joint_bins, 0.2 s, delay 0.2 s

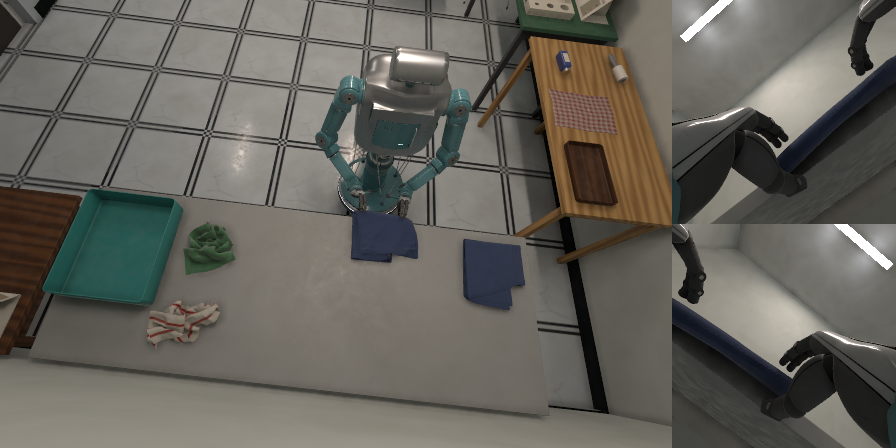R joints 15 21 -54 79 -125 -67 140, 496 -116 808, 99 12 -11, 10 3 99, 58, tips 15 11 125, 21 84 126, 4 85 125. L joints 19 16 -61 72 -122 -71 138, 496 75 795, 99 -13 -11, -11 2 -99, 58, tips 15 -11 125, 21 -84 126, 4 -84 125. Torso joints 253. Base. Camera 1156 -268 2195, -39 2 -92, -9 99 6

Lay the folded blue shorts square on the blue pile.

130 127 128 126 128 128 129 135 128 128 128 128 129 128 128 129 128 129 127 128 126 128 128 129 119 127 127 128 128 129 128 128 131 128 128 128 128 128
